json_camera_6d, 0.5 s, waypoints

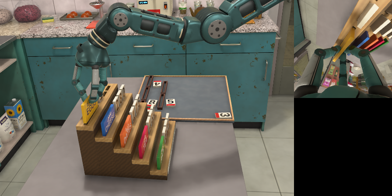R -160 0 930, -7 98 19, 98 10 -15, 7, tips 0 -15 154, 9 5 151, -9 5 151. Base. Camera 644, -6 -89 -46
{"arm": {"position": [-0.160, 0.000, 0.930], "rotation": [0.169, -0.176, 0.970, 0.983, 0.103, -0.153], "gripper": 0.007, "thumb": [0.000, -0.015, 0.154], "index": [0.009, 0.005, 0.151], "middle": [-0.009, 0.005, 0.151]}, "base": [0.000, 0.000, 0.000]}

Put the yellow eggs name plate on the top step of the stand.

{"arm": {"position": [-0.160, 0.004, 0.937], "rotation": [0.169, -0.180, 0.969, 0.983, 0.103, -0.152], "gripper": 0.000, "thumb": [0.000, -0.003, 0.147], "index": [0.000, 0.000, 0.146], "middle": [0.000, 0.001, 0.146]}, "base": [0.000, 0.000, 0.000]}
